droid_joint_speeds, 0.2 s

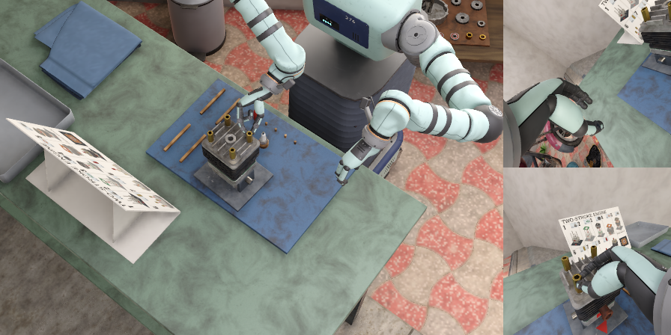R joints 141 34 -110 107 -142 87 -24, 569 26 241, 62 45 -64, 59 -81 0, 0, tips 12 31 103, 16 47 104, 6 38 53. L joints 78 82 -30 104 117 -105 64, 537 305 286, 0 1 -100, -99 17 0, 34, tips 13 -16 104, 17 -63 105, 4 -63 105. Torso joints 180. Base. Camera 1276 623 1719, -37 -31 -87, -62 79 -2

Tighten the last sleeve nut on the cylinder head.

[0.00, 0.01, 0.00, 0.01, 0.00, 0.00, 0.00, 1.00, -0.004, -0.021, 0.005, -0.005, 0.022, 0.006, 0.000, 0.000, 0.000, 0.00, 0.00, 0.00, 0.01, 0.00, 0.00, 0.01, 0.58, 0.000, 0.000, 0.000, 0.000, 0.000, 0.000, 0.000, 0.000, 0.000, 0.000, 0.000, 0.000, 0.00]
